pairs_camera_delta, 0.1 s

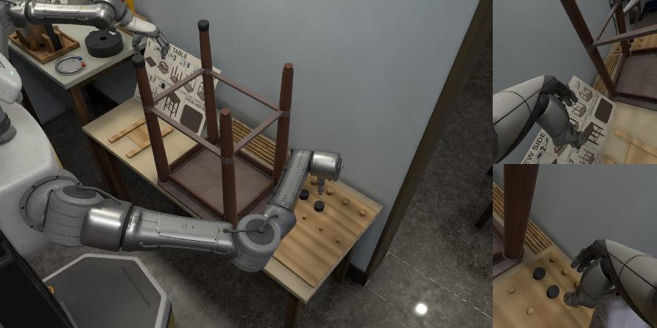R 254 63 1384, -1 67 74, 46 -66 60, 53, tips 13 16 134, 25 86 136, 6 85 135, -11 86 131. L -343 -393 1529, 1 67 74, -98 15 -13, 65, tips 12 -10 134, 25 -91 135, 7 -91 135, -12 -92 131. Base. Camera 1218, 0 -67 -74

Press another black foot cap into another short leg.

R: position x=+0 y=+37 z=+41 rotation rx=+0.0 ry=+0.6 rz=-0.1 grip=+1 thumb thumb_x=+0 thumb_y=+0 thumb_z=+0 index index_x=+0 index_y=+0 index_z=+0 middle middle_x=+0 middle_y=+0 middle_z=+0 ring ring_x=+0 ring_y=+0 ring_z=+0 | L: position x=+0 y=+0 z=+0 grip=+1 thumb thumb_x=+0 thumb_y=+0 thumb_z=+0 index index_x=+0 index_y=+0 index_z=+0 middle middle_x=+0 middle_y=+0 middle_z=+0 ring ring_x=+0 ring_y=+0 ring_z=+0 | base forward=+0 left=+0 turn_left=+0.0
